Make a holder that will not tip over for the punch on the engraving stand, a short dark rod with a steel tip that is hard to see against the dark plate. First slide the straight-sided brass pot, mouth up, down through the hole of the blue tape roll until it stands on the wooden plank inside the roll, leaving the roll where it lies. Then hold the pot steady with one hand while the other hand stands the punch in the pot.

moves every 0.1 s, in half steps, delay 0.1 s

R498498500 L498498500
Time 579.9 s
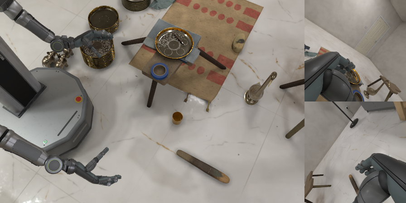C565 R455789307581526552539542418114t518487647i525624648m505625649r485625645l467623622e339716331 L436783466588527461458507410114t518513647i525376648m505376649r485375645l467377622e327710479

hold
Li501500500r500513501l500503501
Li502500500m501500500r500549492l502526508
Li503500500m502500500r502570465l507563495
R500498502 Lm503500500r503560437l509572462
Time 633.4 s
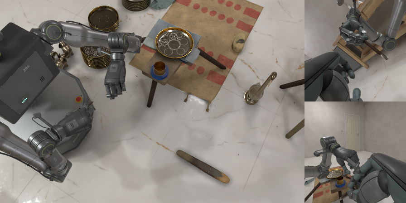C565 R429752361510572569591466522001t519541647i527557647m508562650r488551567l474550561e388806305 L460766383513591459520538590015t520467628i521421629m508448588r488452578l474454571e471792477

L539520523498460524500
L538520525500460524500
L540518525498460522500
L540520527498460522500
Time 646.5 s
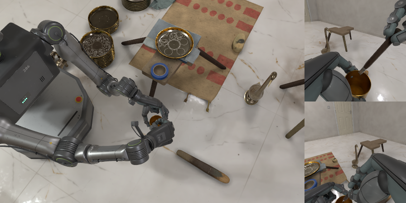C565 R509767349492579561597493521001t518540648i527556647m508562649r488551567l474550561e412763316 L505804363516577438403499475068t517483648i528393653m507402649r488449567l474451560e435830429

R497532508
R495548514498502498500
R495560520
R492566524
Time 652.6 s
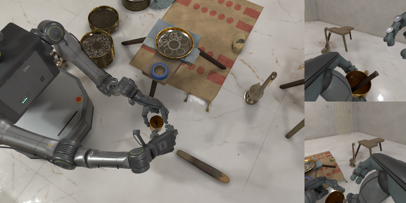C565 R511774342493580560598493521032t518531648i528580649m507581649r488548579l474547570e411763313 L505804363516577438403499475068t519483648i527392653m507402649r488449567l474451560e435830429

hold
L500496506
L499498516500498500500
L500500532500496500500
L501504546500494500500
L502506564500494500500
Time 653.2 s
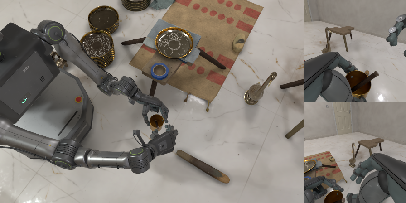C565 R511774342494580560598492520032t518531648i528580649m507581649r488548579l474547570e411763313 L505804365516577438403499474068t519483648i528392653m507402649r488449567l474451560e435830431

L504508581500492500500
L505510597500490500500
L505512607500488500500
L504514613500488500500
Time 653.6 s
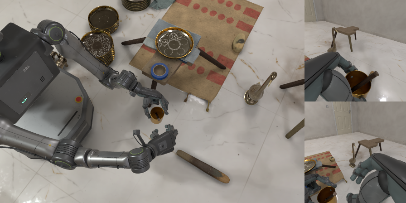C565 R511774342494580560598492520032t518531648i528580649m507581649r488548579l474547570e411763313 L506806378519577438405499470068t519483648i528392653m507402649r488449567l474451560e437832445

L504514615500488500500
L506514615500488500500
L506514615500488500500
L506514615502488498500
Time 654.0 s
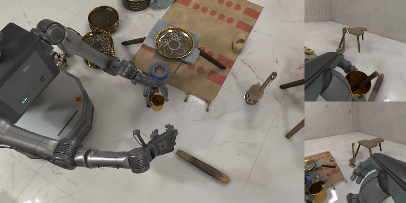C565 R511774342494580560598492520032t518531648i528580649m507581649r488548579l474547570e411763313 L507809397523576440407499463068t519483648i528392653m507402649r488449567l474451560e438832468

L506514615502488500500
L506514613502488500500
L506514615500488500500
L504514615500488500500
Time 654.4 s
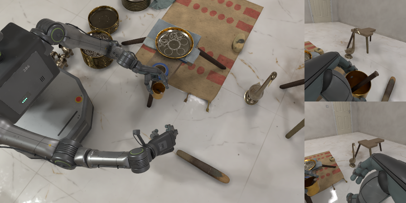C565 R511774342494580560598492520032t518531648i528580649m507581649r488548579l474547570e411763313 L508812415527577442410500457068t519483648i528392653m507402649r488449567l474451560e436826495

L504514615500488498500
L504514615500488500500t499484498
L506516613500488500500
L506516611502488500500
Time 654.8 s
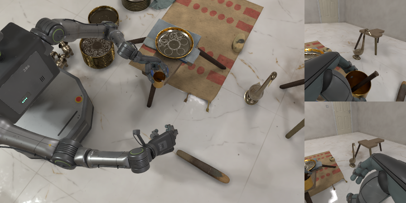C565 R511774342494580560598492520032t518531648i528580649m507581649r488548579l474547570e411763313 L509815434532577444413500451068t518483648i528392653m507402649r488449567l474451560e431812521

L505518603502490498500
L504518590502490498500
L503518574500492498500
L502516556500492500500
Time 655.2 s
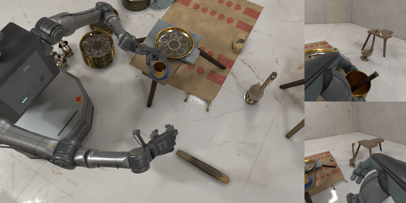C565 R511774342494580560598492520032t518531648i528580649m507581649r488548579l474547570e411763313 L511820455536577447417500445068t517483648i528392653m507402649r488449567l474451560e424795540

L499514540t502484498m500514497
L498510524
L499508512
hold
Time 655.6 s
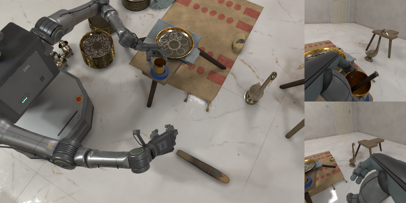C565 R511774342494580560598492520032t518531648i528580649m507581649r488548579l474547570e411763313 L511823462537577448418500442068t517483648i528392653m507402649r488449567l474451560e420789546

hold
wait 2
L498496500
L498500500500500498500
L498504500500500496500
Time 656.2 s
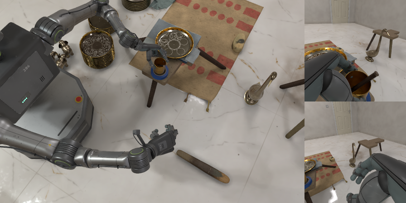C565 R511774342494580560598492520032t518531648i528580649m507581649r488548579l474547570e411763313 L511824463537577448419500442068t518483648i528392653m507402649r488449567l474451560e420789546

L498508500
L498510500
L498510500498500498500
L498510502
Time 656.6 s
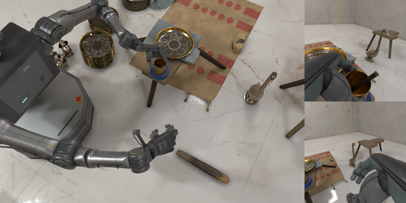C565 R511774342494580560598492520032t518531648i528580649m507581649r488548579l474547570e411763313 L511826463538576448419501442068t518483648i528392653m507402649r488449567l474451560e418792545

L498510500
L498510500
L498510500
L498510500
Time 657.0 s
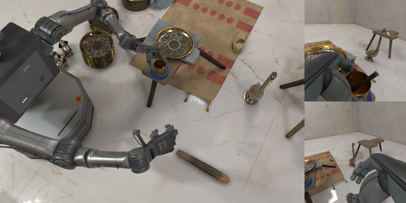C565 R511774342494580560598492520032t518531648i528580649m507581649r488548579l474547570e411763313 L511828463539576447419501442068t518483648i528392653m507402649r488449567l474451560e416795544

L498510500
L498510500
L500510500
L498510500
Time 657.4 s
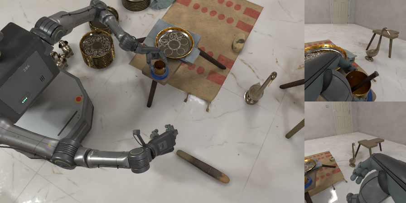C565 R511774342494580560598492520032t518531648i528580649m507581649r488548579l474547570e411763313 L511831463539576447419501442068t518483648i528392653m507402649r488449567l474451560e415798543

L498510500
L498510500
L500508502
L500506502
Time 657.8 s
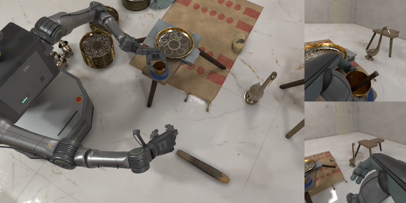C565 R511774342494580560598492520032t518531648i528580649m507581649r488548579l474547570e411763313 L511833463539576447419501442068t518483648i528392653m507402649r488449567l474451560e414801542

L498496500
hold
hold
L500496500
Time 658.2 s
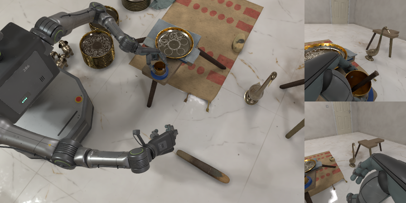C565 R511774342494580560598492520032t518531648i528580649m507581649r488548579l474547570e411763313 L511834463539576448418502442068t519483648i527393653m508402649r488449567l474451560e413801542

hold
hold
L500498500t499485499m500511498
Lt499493500i500498500m500505500
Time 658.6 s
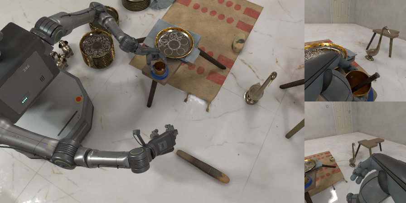C565 R511774342494580560598492520032t518531648i528580649m507581649r488548579l474547570e411763313 L511833463539576447419502442068t519483648i527393653m507402649r488449567l474451560e413801542

Lt501500500i500499500m500500501
Lt501500500m500499500
Lt500501500
Li500499500m500499499
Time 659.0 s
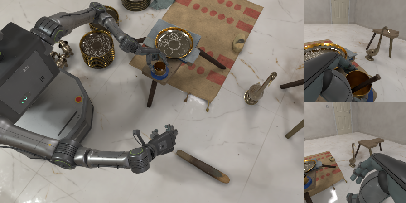C565 R511774342494580560598492520032t518531648i528580649m507581649r488548579l474547570e411763313 L511833463539576447419502442071t519485648i527391653m508401650r488449567l474451560e413801542

Lt500501500m500498500
Lt500504500m500495500
Lm500496500
Lt500505500i500495499m500496500r500501502l501502502
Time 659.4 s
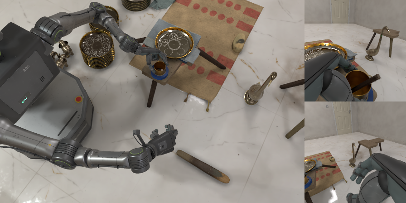C565 R511774342494580560598492520032t518531648i528580649m507581649r488548579l474547570e411763313 L511834463539576447419501442076t519488648i528391652m508397649r488449567l474451560e413801542

L498496502t499507500i500490498m500495500r500504504l500501504
L498488502t499508500i501489497r500502507l501503505
L496474504i501491498r500501505l501501506
L493448508r500500503l500500504
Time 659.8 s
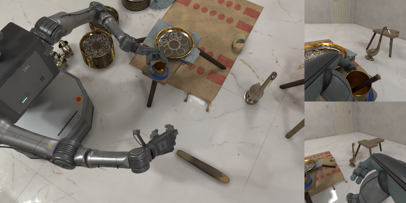C565 R511774342494580560598492520032t518531648i528580649m507581649r488548579l474547570e411763313 L511833463539576447419501442090t518496648i528383651m508392649r488452572l474453565e414801542

L489424513i500496499r500500502l500500504
L487408515i500500499r500500502
L487408517i500502500r500500502
L487412515i500502500r500500502l501500502
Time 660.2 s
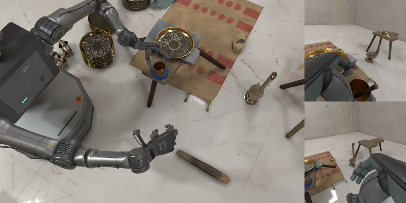C565 R511774342494580560598492520032t518531648i528580649m507581649r488548579l474547570e411763313 L509821466539576447419502442094t518498648i528379649m508392649r488452575l474453570e418785549

L489424513i500502500r500500503
L489434511i500502500
L491442511i500502500
L491448509i500502500
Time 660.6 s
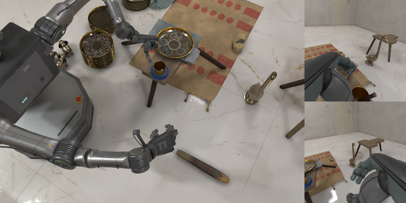C565 R511774342494580560598492520032t518531648i528580649m507581649r488548579l474547570e411763313 L508808468539576447419502442093t518498648i528382649m508392649r488452578l475453571e424757554

L494458506i500503500
L496468506i500503500
L497474508i500503500
L496478504i500502500e532370446
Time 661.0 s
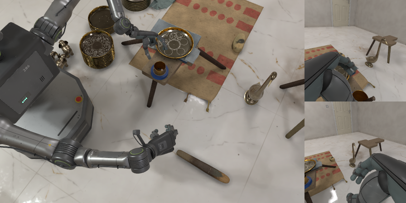C565 R511774342494580560598492520032t518531648i528580649m507581649r488548579l474547570e411763313 L507802469539575447419501442091t518498648i528386649m508392649r488452578l475453571e428731551

Li500502500e525412456
Li500502500
Li500503500
Li500503500
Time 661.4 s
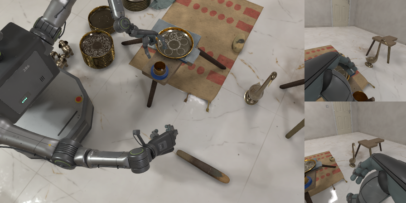C565 R511774342494580560598492520032t518531648i528580649m507581649r488548579l474547570e411763313 L507800469539576447419501442090t518498648i528388649m508392649r488452578l475453571e432714544

hold
hold
Li500501500
hold
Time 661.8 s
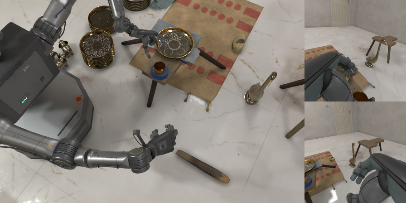C565 R511774342494580560598492520032t518531648i528580649m507581649r488548579l474547570e411763313 L507800469539576447419501442089t518498648i528391649m508392649r488452578l475453571e432713544

hold
hold
hold
hold
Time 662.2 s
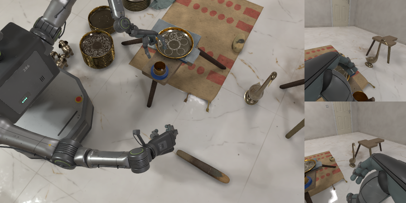C565 R511774342494580560598492520032t518531648i528580649m507581649r488548579l474547570e411763313 L507800469539576447419501442088t518498648i528391649m508392649r488452578l475453571e432713544

done
